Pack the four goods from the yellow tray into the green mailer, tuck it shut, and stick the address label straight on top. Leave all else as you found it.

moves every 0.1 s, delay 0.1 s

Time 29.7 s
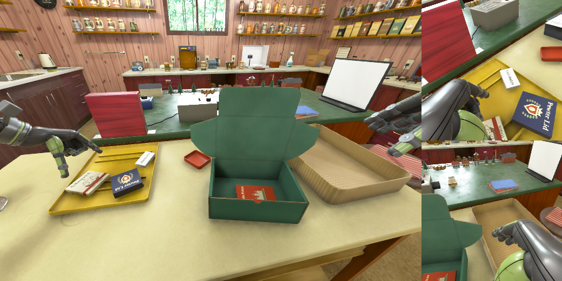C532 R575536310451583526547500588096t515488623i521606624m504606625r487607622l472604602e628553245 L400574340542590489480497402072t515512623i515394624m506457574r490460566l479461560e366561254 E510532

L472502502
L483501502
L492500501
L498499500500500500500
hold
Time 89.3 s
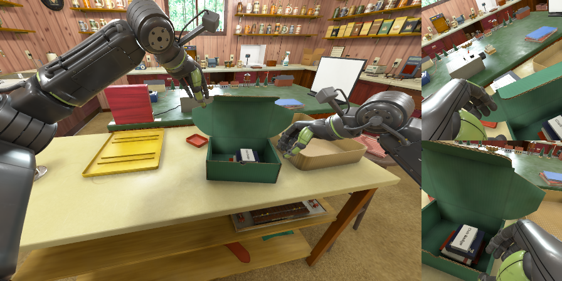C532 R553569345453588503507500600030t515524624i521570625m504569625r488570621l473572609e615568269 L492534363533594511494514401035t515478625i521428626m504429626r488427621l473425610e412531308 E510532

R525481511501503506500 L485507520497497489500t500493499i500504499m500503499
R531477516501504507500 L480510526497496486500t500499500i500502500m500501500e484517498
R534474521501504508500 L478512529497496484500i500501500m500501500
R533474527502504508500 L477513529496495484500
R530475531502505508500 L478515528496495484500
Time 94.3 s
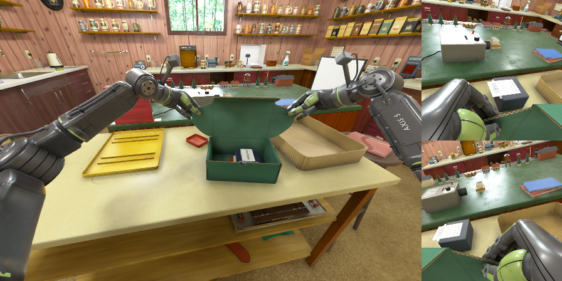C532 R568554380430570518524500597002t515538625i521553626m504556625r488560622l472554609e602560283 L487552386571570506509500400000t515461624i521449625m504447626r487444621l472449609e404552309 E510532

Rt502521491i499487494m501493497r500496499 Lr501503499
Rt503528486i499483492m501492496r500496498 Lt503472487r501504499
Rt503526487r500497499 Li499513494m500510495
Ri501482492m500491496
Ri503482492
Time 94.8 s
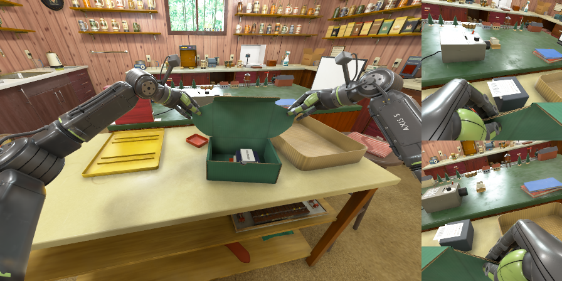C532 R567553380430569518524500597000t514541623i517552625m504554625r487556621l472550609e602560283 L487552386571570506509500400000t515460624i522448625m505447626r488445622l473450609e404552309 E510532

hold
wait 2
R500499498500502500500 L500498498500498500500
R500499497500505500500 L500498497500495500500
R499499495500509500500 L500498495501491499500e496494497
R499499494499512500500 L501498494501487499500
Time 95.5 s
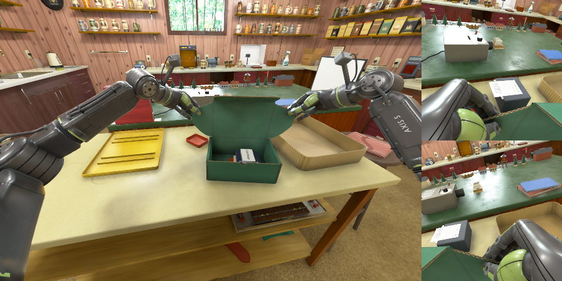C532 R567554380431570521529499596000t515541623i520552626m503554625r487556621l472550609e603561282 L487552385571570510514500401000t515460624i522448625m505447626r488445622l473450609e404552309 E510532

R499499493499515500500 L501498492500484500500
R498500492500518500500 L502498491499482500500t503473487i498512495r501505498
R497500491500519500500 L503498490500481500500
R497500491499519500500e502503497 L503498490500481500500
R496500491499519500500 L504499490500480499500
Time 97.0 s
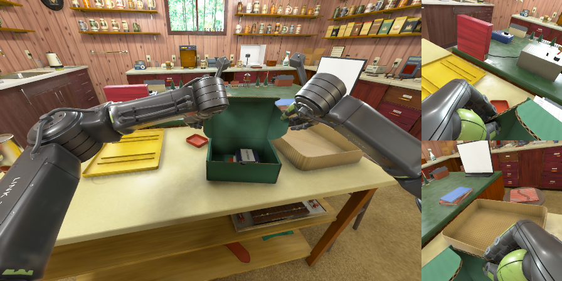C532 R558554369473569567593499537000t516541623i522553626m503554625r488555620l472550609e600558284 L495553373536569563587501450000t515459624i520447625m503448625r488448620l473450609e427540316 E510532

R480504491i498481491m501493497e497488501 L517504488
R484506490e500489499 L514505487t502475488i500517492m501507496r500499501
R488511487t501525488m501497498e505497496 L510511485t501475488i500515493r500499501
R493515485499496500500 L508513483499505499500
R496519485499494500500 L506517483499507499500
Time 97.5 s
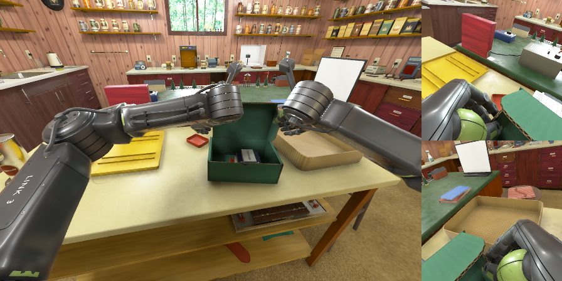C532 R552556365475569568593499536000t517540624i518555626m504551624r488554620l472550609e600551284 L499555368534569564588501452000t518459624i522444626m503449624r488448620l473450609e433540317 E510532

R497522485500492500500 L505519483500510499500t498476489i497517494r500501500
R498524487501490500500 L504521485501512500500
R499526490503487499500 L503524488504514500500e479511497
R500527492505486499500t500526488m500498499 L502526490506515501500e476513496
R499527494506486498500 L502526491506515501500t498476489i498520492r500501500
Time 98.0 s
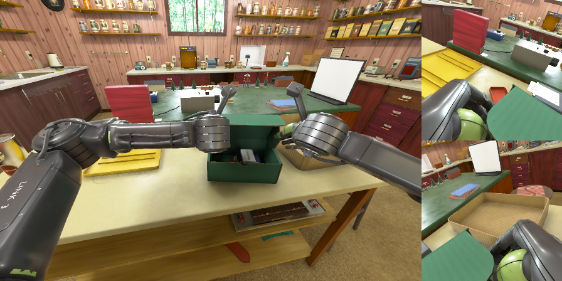C532 R552564358467565568588495547000t517539624i518555626m505551624r488554620l472550609e609558278 L499563361542565564581504442000t518459624i521441627m503448625r488449620l473450609e425545317 E510532

R498525496506487498500 L503524492504515501500
R498520499503490499500 L504520494501512500500
R497515500499493500500 L504515496498508500500
R496508502495497501500t500528487m500499500 L504508499495505500500
R495501504492499501500 L505502501492503500500
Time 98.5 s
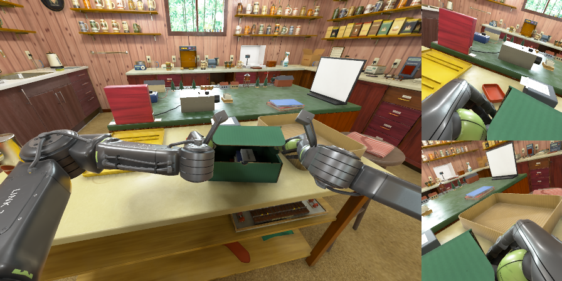C532 R553572354458559569580487559000t516538624i518555626m504551624r488554620l472550609e616565268 L498571358550559564572513432002t516461624i518440627m503446625r488450620l473450609e417550316 E510532

R494494506490500501500 L505495503490501499500
R494490506490501501500 L506491504489501499500
R494489506491501502500 L505489505490501499500t499475489i501523491m502510496r500501500
R494488506492500502500t500528487i501478490 L505488505492501499500e505490500
R495491505494499501500 L504490503494501499500i503524490e504492500
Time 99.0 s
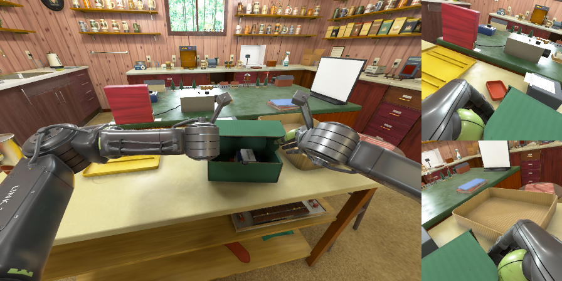C532 R552568356461567564584497555000t516538624i518555626m504551624r488554620l472550609e612560273 L498567360547567557575504434001t516460624i516442626m503447625r488450620l473450609e420547316 E510532

R494494503496498501500t499521491i500482493m499500500 L503493502496502499500t498481492i504519493m501507497e500494499
R493497501t497507497i498493497m500501500 L503497500t498494498i501506498m500502499e499498499
R493499500498497500500t498498500i498500500m500502500r500501500l500501500 Lt498501500i498500500m499498500r500498500l500499500
Rt499496500i500503500m501504500r500504500l500504500 Lt498503500i497498499m499496500r500496500l500496500
R497500499t499496500i499505500m500506501r500506500l499505500 L502500499499503499500t499505500i498496499m500494500r500494500l500495500
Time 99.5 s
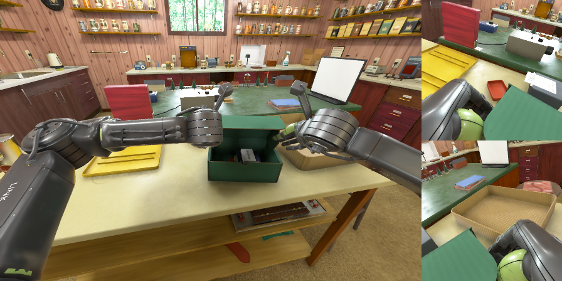C532 R552566357461569561584499554003t518536625i519557627m504552624r488554620l472550609e610557275 L499564360547569555576501435004t517462624i516439627m503446625r488450620l473450609e422544316 E510532

Rt498488500i500514499m500512501r500509501l499515501 L501500499t499513500i500488500m500489500r500486501l499482501
Rt498490500i501514499m500512501r499510502l499512500 Lt499514500i503491499m501492500l500485500
Rt499494500i502511498l502508500 Lt499508500i504493499m500492500r500490501
Ri503503499l501507500 Lt499501500i506498498m501496500r500495501l500495499
Rt500501500i502497500r500502500 Li505500499
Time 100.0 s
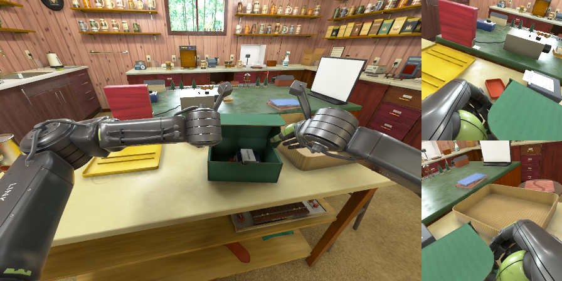C532 R551566357460570560583500555028t515526624i519572625m504566625r488566621l472565609e610557275 L499565360548570553574500433028t515475624i518429625m503435625r488435621l473433609e421544315 E510532

Ri501495501 Li504502500
Li502504500r500499500
Ri500497500 Li501505500
Ri500497500 Li500505500
Li500505500
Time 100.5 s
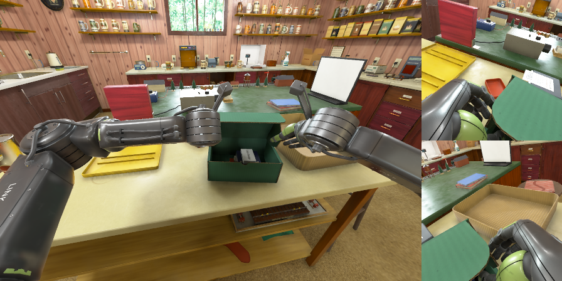C532 R551566357460570560583500556027t515526624i521569626m504567625r487568621l473570609e610557275 L499565360548570553574500433028t515474624i524429625m504432625r488432622l472430609e421545315 E510532

Ri500497499
Ri500497499 Li499504500
Ri500497499 Li499504500
R500499499500499500500t500488500i500510500m500512500r500511500l500511500 L499499499t500513500i500489500m500487500r500489500l501488500
R501499499500498500500t500487500i500514500m500513500 L498499498500502500500t500522500i500480501m500482501r500482500l499479500
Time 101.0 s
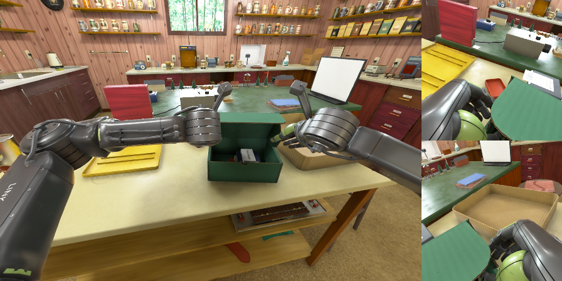C532 R551566357460570560583500556027t515526625i521568625m504567625r487568621l473570609e610557275 L499565360548570553574500433027t515474624i523432625m504432625r488432622l472429609e421545315 E510532

R503499497500496500500i500514499r500510500l500510499 L496500497500504500500i500476500l500482499
R505500493500494500500i500505500 L493501494500506500500i498485499m500489500r500488500
R508500489501492500500l500502500 L489500489500508500500i498497499
R510501485501490500500i500498500r500501500 L485500486500511500500
R514501483500488500500 L481500485500513500500i499503500
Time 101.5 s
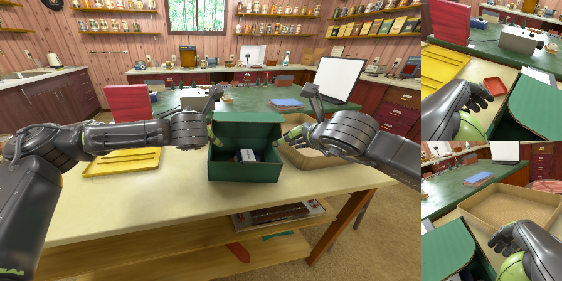C532 R553566354455569556578500563052t515514624i521582625m504580625r487580622l473583609e614559270 L497565357553570549568500427071t515495624i521408625m504412626r488411622l473412610e414546313 E510532

R518500483500486500500i500499500 L477500487500515500500
R521495485500485499500 L475499492500516500500i500501500
R522489488500485498500 L474498499500517501500
R518480489501486496500 L476499508500518502500
R512470488502488494500 L479500516500519502500
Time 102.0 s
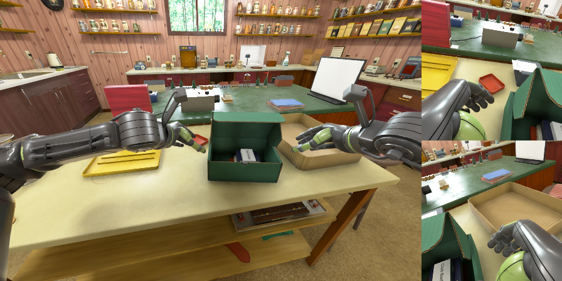C532 R564564346443571542558499582052t515513624i521580625m504580625r487581622l473583609e624560253 L485565353564570530542501409070t515496624i521411625m504410626r488410622l473412610e393551302 E510532

R504461488503491491500 L483502521500519503500
R497454489503493489500 L487503524500518504500
R490452493503494488500 L492505526500518504500
R485452499503495488500 L496507527501518504500e506501506
R478457504504495488500 L501509526501518505500
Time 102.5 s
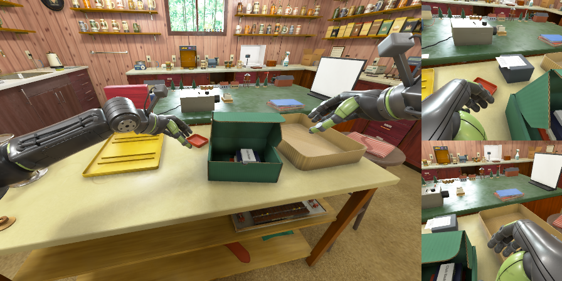C532 R564543341451579537543485589052t515513624i521580625m504580625r487581622l473583609e624552254 L478567364567574506509501400070t515496624i521411625m504410626r488410622l473412610e386555296 E510532

R472463508504494488500e478472528 L505511526501518505500
R466473512504494488500e475473528 L508512525501518505500
R460483514504495488500 L508512525501518505500
R455493515504495488500 L508511523500516505500
R453499515504495488500 L507510520500514504500
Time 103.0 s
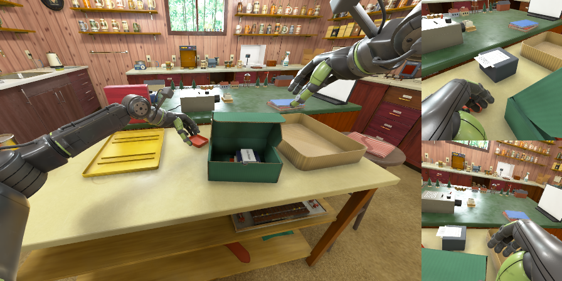C532 R547528347466586539529471591052t515513624i521580625m504580625r487581622l473583609e612538269 L481574378559580485475501403070t515496624i521411625m504410626r488410622l473412610e396556304 E510532

R451502515504495488500 L506507516501512503500
R451503515504495488500 L504505510501508502500
R454503515504495489500 L502501505501504502500
R459502513503495490500
R468502509503496492500 L500498499500500500500
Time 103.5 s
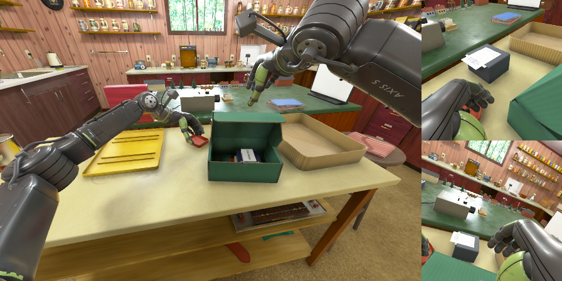C532 R522530356481589541512460591052t515513624i521580625m504580625r487581622l473583609e593530282 L484577384552582477459500409070t515496624i521411625m504410626r488410622l473412610e408558311 E510532

R479501506502498495500 L501499498
R489500503501499498500 L501499499500500500500
hold
hold
R502499498501500500500
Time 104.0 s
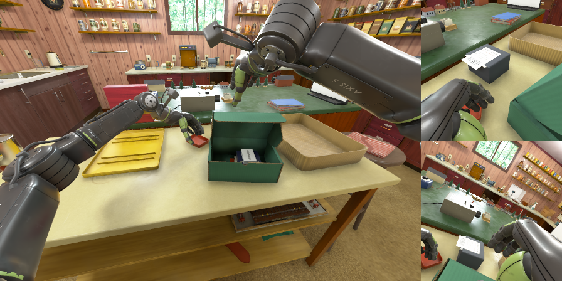C532 R514531359486589542507458591052t515513624i521580625m504580625r487581622l473583609e584528287 L484577384552582476459500409070t515496624i521411625m504410626r488410622l473412610e408558311 E510532

hold
hold
R501500500 L503500498
R501502500 L507502497
R501506500500499500500 L512504497
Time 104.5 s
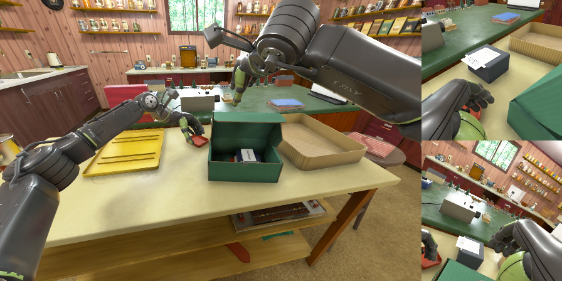C532 R514531359486589543507457590052t515513624i521580625m504580625r487581622l473583609e585528287 L484577384552582477459500409070t515496624i521411625m504410626r488410622l473412610e408558311 E510532

R501509501 L516505497
R501512502 L521507496500499500500
R500513502500499500500 L523508495
R500514500 L521508494
R500515499 L518506493501499500500
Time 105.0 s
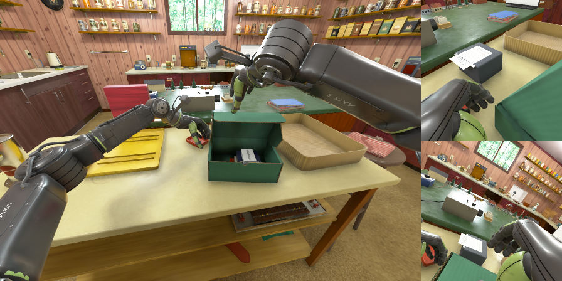C532 R514537360485589543505458590052t515513624i521580625m504580625r487581622l473583609e586531287 L494581382553582477460499408070t515496624i521411625m504410626r488410622l473412610e411560313 E510532

R500517496 L513504493e501497501
R500518493 L509502494e500497501
R501519492 L504499495
R501520492 L502499496t501500500
R501520494t500498500 L501499497
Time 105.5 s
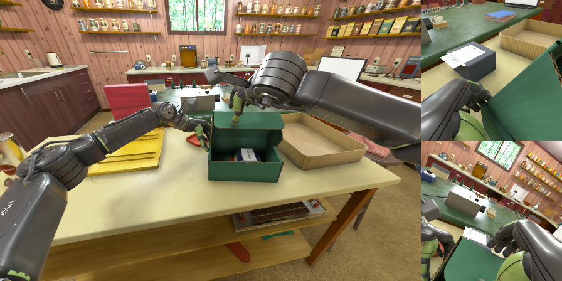C532 R514546358485589543505458590051t515514624i521580625m504580625r487581622l473583609e589535288 L499583380553582478461500408070t513495624i521411625m504410626r488410622l473412610e412559313 E510532

R501521497 Lt503501500
R501524502
R502529509m499503502
R502533513t500501500m499505502 Lt503501500i501505501
R502536514 Lt503501500i501510501
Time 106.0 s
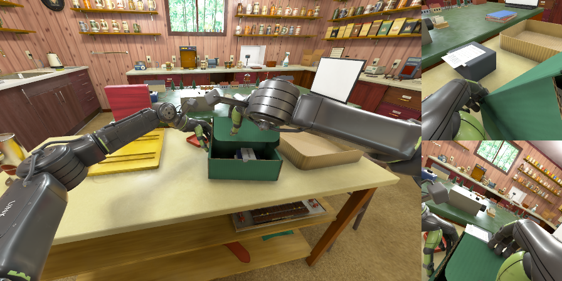C532 R513554358485588546504454589050t515513624i521580625m505575624r488577620l473583609e591540289 L498583381553582479462500407077t515495624i520401624m503406626r488410622l473412610e412559314 E510532

R502538511m499508503r500505502 Lt501495501i502511503m501504500r500502500l500498499
R502541507493500500500i500502501m499511503 Lt500486500i502518504m501508500
R497539502491498501500i501505502m499512504r500508502 Lt500477499i503525505m502511500
R496535498489498501500i501510502m500514504r500508502 Lt501472496i504532505m502514500
R495529496485498501500i502516503m500517505 Lt499513500i506520505m502509500r500498500l499495498
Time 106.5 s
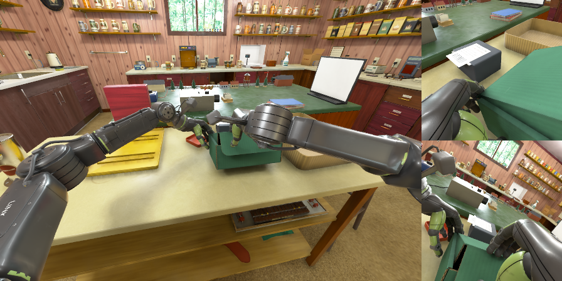C532 R515564358486589544506456590042t515514624i520569624m503572622r487578621l473583609e592546289 L496583382553582479465499406071t516483624i515392621m502402625r488412622l474414610e412559314 E510532

R498515493484499501500t501502500i501504500m501502500r500499500 Li502505500
R498508492483499501500t503504500i500499499m501495498r500497499 Li502504500
R498507492482499501500t503503500i500497499m501493498r500497499
R499507493483500501500t503502500m500496499 Li502505500
R500510494486500501500t501502500m500499500
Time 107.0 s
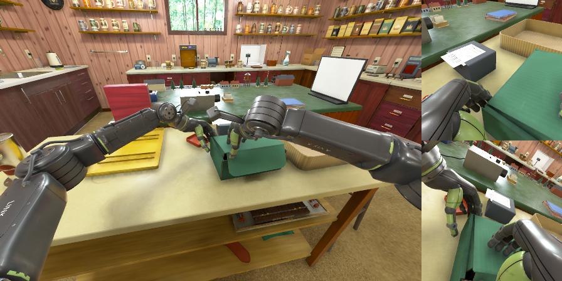C532 R513575354484597517505484599054t515513624i521581625m504583625r487582622l473583609e590546290 L499583379553582478462500408069t515495625i521410625m504411625r488410622l473413610e412559313 E510532

R500510496491500501500t500499500m500497500
R501509497494500501500t499499500m500496500 Li501501500
R501508497
Rm499494500r500499500
hold
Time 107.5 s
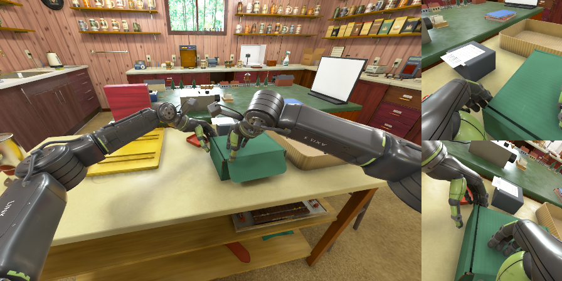C532 R513578353483598503505498600054t515514624i521580625m504584625r487582622l473583609e588547291 L499583379553582478462500408069t515495625i521412625m504411625r488410622l473412610e412559313 E510532

Rm499493500 Li500501500
R501507497m499492501
Li501500500
Rm499491501 Li501500500
R501505497 L501499500
R501501497m500490500 L501498502
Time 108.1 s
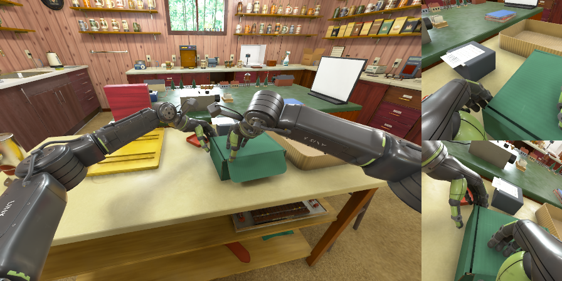C532 R513578353483598503505497600053t515514624i521580625m504584625r487581622l473583609e588547291 L499583379553582478461500408069t515495625i522411625m504411625r488410622l473412610e412559313 E510532

R501494497m500489500 L499494504i500500501
R501486498 L495489504i499499500
R501479499m500500499 L491482503
R500479498m500506500 L489477503
R500484498m500507500 L488477502l499496499
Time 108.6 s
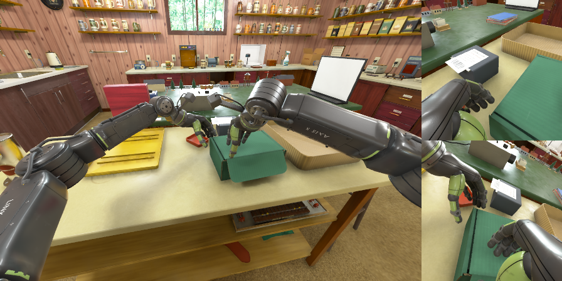C532 R513573352483598501505500600048t515514624i521580625m504573625r487581622l473583609e587544291 L497579381553582478461500408069t515495625i521411625m504411625r488410622l473412610e412557313 E510532

R500489499 L489479500
L492483500
R501497499 L495489499
L498494499
hold
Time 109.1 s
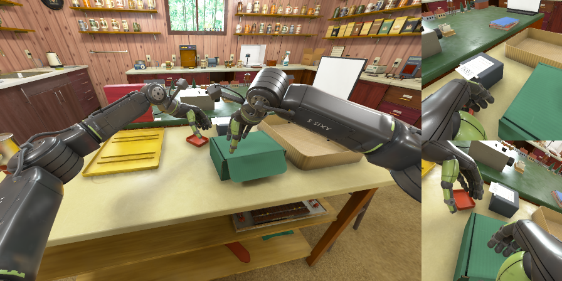C532 R513568352483599501505500600052t515514624i521580625m504580625r487581622l473583609e586542291 L491569382553582478461500408069t515495625i521411625m504411625r488410622l472408608e412554313 E510532

hold
hold
R500499499500498500500t500488500i500511500m500512500r500512500l500511498 L501499496499499500500t500489500i500513500m500512500r500511500l500512501
R499499499501496500500t500480501i500523500m500522501r500521500l499520494 L502499492497498499500
R497499499502494500500t501480500m500522500r500523500l499519493 L502499488495495498500t500489500i500512500m500512500r500511499l500511500
R495499498502491500500t500485498m500514499 L503499483493494497500t500490500i500512500m500512500r500512500l500509499
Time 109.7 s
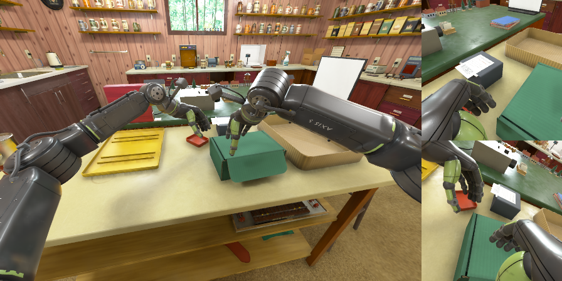C532 R513568352483599501501499600085t515498625i522599626m504597626r487597622l472598605e586542291 L492569380554581477463498407049t515486625i521422625m504422625r488420622l473420610e411554312 E510532

R493499498503488500500i499504499 L503499478491492496500t500491500i500505500m500507500r500511500l500509500
R492499498503486500500 L503500474489490496500t500491500i500505500m500505500r500505500l500505500e484495491
R492499498503484500500i500502499 L504499471488489495500t500496500i500503500m500503500r500503500l500503500
R491499498504484500500 L504498470488489495500t500498499i500502500m500501500
R491499498504484500500 L504500469487489495500t501491498i500506499m500504499
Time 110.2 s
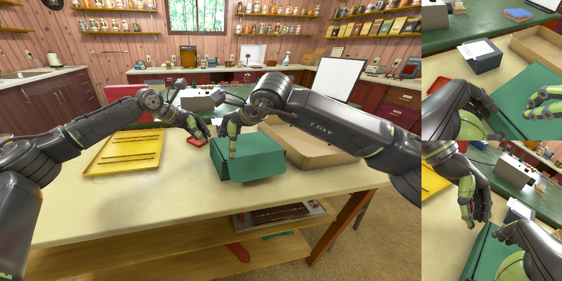C532 R508569352483599502476494597096t515488623i521603625m504606625r487606622l472605602e587545291 L493570367564571473479482404028t515475625i521432625m504432625r488431622l472430609e403553308 E510532

R491499498504483500500 L504499469487489495500t500499500i500501500m500501500
R491499498504483500500 L504499469487488495500
R491499498504484500500 L504499470487488495500
R491499498504484500500 L505500469487489495500m500499500
R492499498503485500500 L505500469487489495500
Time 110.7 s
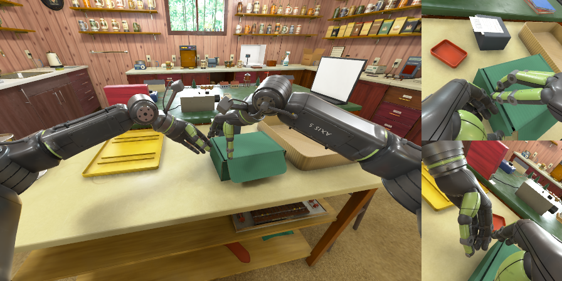C532 R504569351483598503451488586096t515488623i521602625m504606625r487606622l472605602e587548292 L495570353575560473496463407025t515473624i521433625m504433625r488432622l472430609e395553303 E510532

R493499498503487500500 L504499469487489495500
R494499498503489500500 L504499469487489495500e490495491
R497499499502492500500 L505499469487489495500
R499499499501496501500 L505499469487489495500
R500499499500498501500 L505499470488489495500
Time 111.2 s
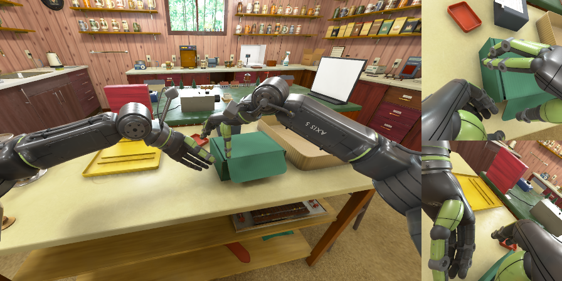C532 R500569351482598504432485572096t515488623i521602625m504606625r487606622l472605602e585551293 L498570336586545478511440421026t515474624i521433625m504433625r488432622l472430609e390551299 E510532

L504499471488489495500
L504499475490491496500
L503499480492493497500
L503500485494496498500
L502500490496497499500
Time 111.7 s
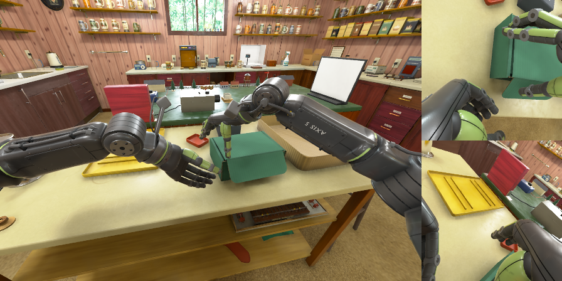C532 R500569351481598504432484571096t515488623i521602625m504606625r487606622l472605602e585552293 L499570324592536485518426435026t515474624i521433625m504433625r488432622l472430609e388550296 E510532

L501499495
hold
hold
L501499499
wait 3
L502499499
hold
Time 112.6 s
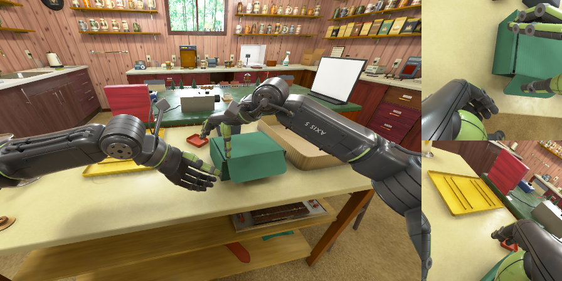C532 R500569351481598504432484571096t515488623i521602625m504606625r487606622l472605602e585552293 L499570322593535487519424438026t515474624i521433625m504433625r488432622l472430609e388550296 E510532

hold
hold
B501498503
B503490513
R502499499 B507479527
L504499499500500500500 B511468541
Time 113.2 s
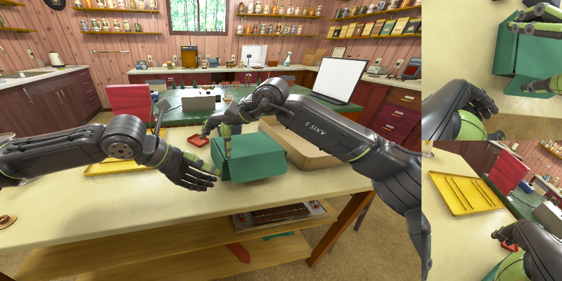C532 R500569351482598504432484571096t515488623i521602625m504606625r487606622l472605602e586552294 L500570322593534487519424438026t515474624i521433625m504433625r488432622l472430609e389550296 E510532

B515460553
B519452563
B521447570
B522445574
B523445575
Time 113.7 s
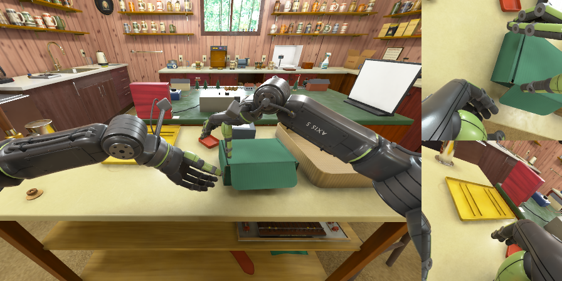C532 R500569351481598504432484571096t515488623i521602625m504606625r487606622l472605602e586552293 L500570322593534487519424438026t515474624i521433625m504433625r488432622l472430609e389550297 E510532

B522446573
B520449568
B517455560
B514463550
B511472538
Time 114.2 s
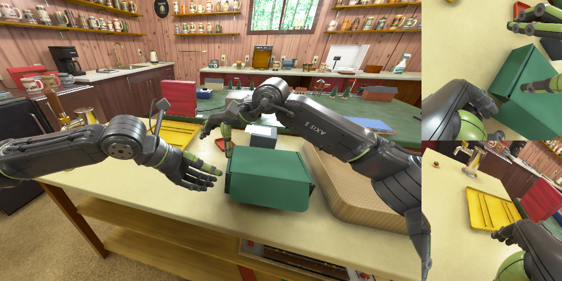C532 R499569351481598504432484571096t515488623i521602625m504606625r487606622l472605602e584552293 L500570322593534487519424438026t515474624i521433625m504433625r488432622l472430609e387550296 E510532

L497499499 B507482524
hold
hold
hold
hold
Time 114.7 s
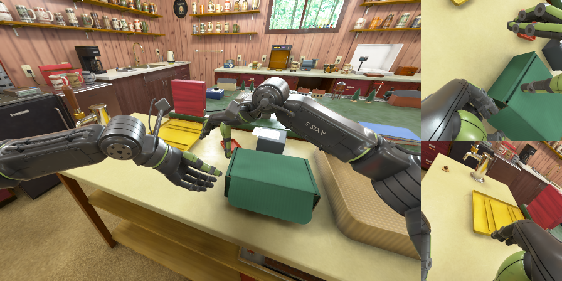C532 R499569351481598504432484571096t515488623i521602625m504606625r487606622l472605602e585552293 L499570322593534487519424438026t515474624i521433625m504433625r488432622l472430609e387550296 E510532

hold
hold
hold
hold
hold
